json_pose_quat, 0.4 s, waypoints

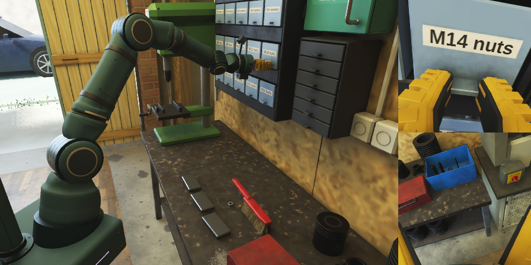R 458 -255 1238, 68 55 -48, 60 -80 -6, 87. L 384 828 1317, 71 70 -11, 70 -71 0, 24. Camera 615 -230 1500, -40 82 -40, 90 43 -2
{"right": {"position": [0.458, -0.255, 1.238], "rotation": [0.185, -0.823, -0.256, -0.473], "gripper": 0.087}, "left": {"position": [0.384, 0.828, 1.317], "rotation": [0.253, -0.689, -0.281, -0.619], "gripper": 0.024}}

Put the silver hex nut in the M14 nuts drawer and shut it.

{"right": {"position": [0.458, -0.254, 1.238]}, "left": {"position": [0.364, 0.809, 1.317], "rotation": [0.256, -0.687, -0.284, -0.617], "gripper": 0.018}}
